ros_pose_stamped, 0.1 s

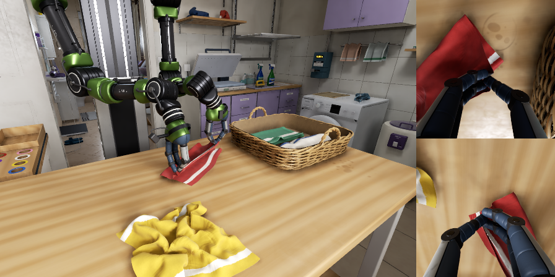R 561 56 937, -2 -1 -100, -98 -22 3, 0, tips 0 -5 144, 12 2 147, -12 2 146. L 435 272 939, -1 -2 -100, 17 98 -2, 0, tips 0 5 145, 12 -4 147, -12 -4 146. Base. Camera 1123 -159 1263, -81 46 -36, 50 87 0
right_pose: {position: {x: 0.5612, y: 0.0561, z: 0.9372}, orientation: {x: 0.780, y: -0.625, z: -0.007, w: 0.011}}
right_gripper: {position: 0.0000}
right_thumb: {thumb_x: 0.0000, thumb_y: -0.0049, thumb_z: 0.1442}
right_index: {index_x: 0.0115, index_y: 0.0023, index_z: 0.1466}
right_middle: {middle_x: -0.0115, middle_y: 0.0023, middle_z: 0.1462}
left_pose: {position: {x: 0.4354, y: 0.2722, z: 0.9395}, orientation: {x: -0.086, y: -0.996, z: 0.009, w: 0.003}}
left_gripper: {position: 0.0000}
left_thumb: {thumb_x: 0.0000, thumb_y: 0.0048, thumb_z: 0.1447}
left_index: {index_x: 0.0115, index_y: -0.0043, index_z: 0.1465}
left_middle: {middle_x: -0.0115, middle_y: -0.0041, middle_z: 0.1461}
base: {forward: 0.0000, left: 0.0000, turn_left: 0.000}

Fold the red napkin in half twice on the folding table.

right_pose: {position: {x: 0.5493, y: 0.0505, z: 0.9515}, orientation: {x: 0.786, y: -0.619, z: -0.003, w: 0.007}}
right_thumb: {thumb_x: 0.0000, thumb_y: 0.0229, thumb_z: 0.1258}
right_index: {index_x: 0.0115, index_y: -0.0206, index_z: 0.1326}
right_middle: {middle_x: -0.0115, middle_y: -0.0197, middle_z: 0.1333}
left_pose: {position: {x: 0.4188, y: 0.2628, z: 0.9598}, orientation: {x: -0.095, y: -0.995, z: 0.003, w: 0.004}}
left_gripper: {position: 0.0005}
left_thumb: {thumb_x: 0.0000, thumb_y: -0.0238, thumb_z: 0.1260}
left_index: {index_x: 0.0115, index_y: 0.0193, index_z: 0.1331}
left_middle: {middle_x: -0.0115, middle_y: 0.0182, middle_z: 0.1330}
